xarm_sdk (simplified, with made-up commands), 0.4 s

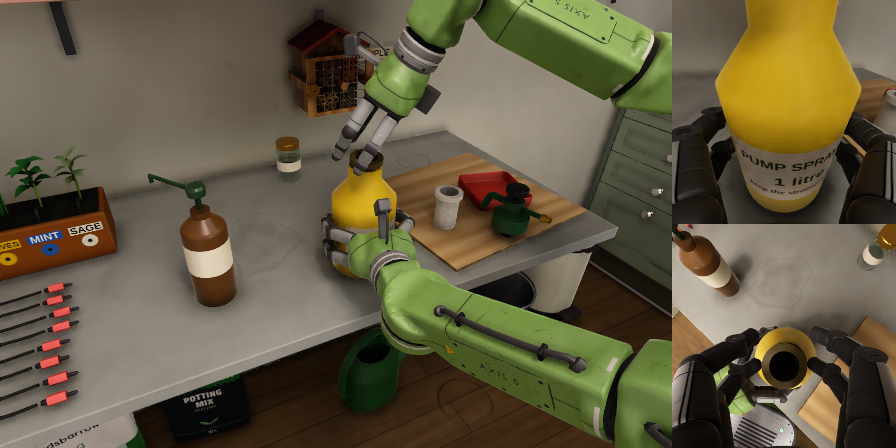R 602 59 206, 42 21 -88, 44 -90 0, 50, tips 18 -32 146, 18 33 147, -18 34 147, -18 -33 147. L 592 54 73, 83 -52 -20, -53 -85 0, 91, tips 18 55 147, 18 -52 147, -18 -51 147, -18 55 147. Base. Camera 185 495 479, 60 -57 -56, -69 -73 0
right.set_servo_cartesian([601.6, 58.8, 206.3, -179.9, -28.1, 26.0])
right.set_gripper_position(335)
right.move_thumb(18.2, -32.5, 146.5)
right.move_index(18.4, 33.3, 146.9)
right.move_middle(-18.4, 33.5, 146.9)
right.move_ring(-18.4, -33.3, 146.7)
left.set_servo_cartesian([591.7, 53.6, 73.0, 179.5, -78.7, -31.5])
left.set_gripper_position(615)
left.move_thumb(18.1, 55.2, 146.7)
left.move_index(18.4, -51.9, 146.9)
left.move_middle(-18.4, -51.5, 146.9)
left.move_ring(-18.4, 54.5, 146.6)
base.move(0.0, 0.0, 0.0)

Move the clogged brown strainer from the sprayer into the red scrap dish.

right.set_servo_cartesian([601.8, 58.7, 206.3, -180.0, -28.1, 26.0])
right.set_gripper_position(121)
right.move_thumb(18.2, -19.3, 146.0)
right.move_index(18.4, 18.4, 146.0)
right.move_middle(-18.4, 26.6, 145.9)
right.move_ring(-18.4, -27.0, 145.7)
left.set_servo_cartesian([591.7, 53.9, 72.1, 179.5, -78.7, -31.5])
left.set_gripper_position(515)
left.move_thumb(17.9, 23.1, 143.9)
left.move_index(19.4, 3.0, 132.9)
left.move_middle(-17.4, 4.5, 132.9)
left.move_ring(-17.4, -4.5, 132.7)
base.move(-0.1, 0.0, 0.0)
